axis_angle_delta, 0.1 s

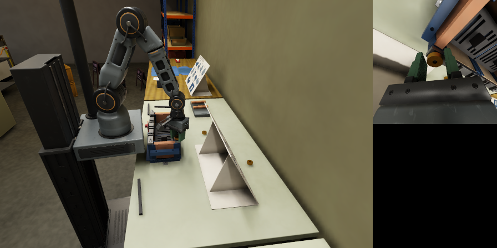R 341 -65 140, 0 0 -100, -65 76 0, 37. Base. Camera 192 -845 682, 20 84 -51, 97 -23 2

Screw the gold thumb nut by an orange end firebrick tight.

position: 0.0 -0.1 0.0; rotation: 0.00 0.00 1.00 27.0
base: 0.0 0.0 0.0
